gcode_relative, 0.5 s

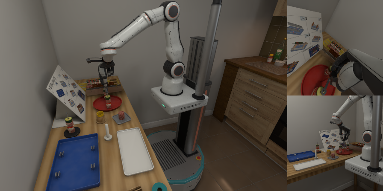R 520 -150 1025, 0 0 -100, -1 -100 0, 22, tips 22 45 176, 34 86 178, 9 89 178, -14 58 86, -30 57 77. Base. Camera 679 871 1481, -36 -80 -48, -91 41 0

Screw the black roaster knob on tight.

G91 G1 X0.9 Y-0.2 Z-0.2 A-0.3 B-0.5 C-54.9 S6.0
M100 (thumb) 1.1 9.7 -5.0
M100 (index) -0.4 -5.2 -1.8
M100 (middle) -0.2 -4.4 -2.3
M100 (ring) 0.3 1.3 -5.4
M100 (little) -1.4 1.9 -4.4
